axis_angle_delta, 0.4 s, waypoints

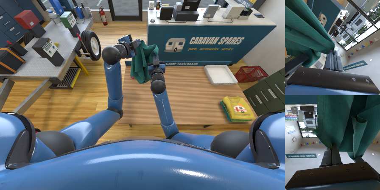R 600 -81 480, 100 0 7, 1 98 -18, 6. L 627 27 552, 85 -46 -25, 43 34 84, 4. Base. Head 0 60. Camera 97 0 870, 50 0 -87, 0 -100 0

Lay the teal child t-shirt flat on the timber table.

right position: -0.1 -1.2 3.5; rotation: 0.28 0.61 0.74 12.3; gripper: 0.4
left position: 0.0 2.3 -3.3; rotation: 0.09 0.12 -0.99 7.3; gripper: 0.3
base: 0.0 0.0 0.0
head: 0.1 0.0
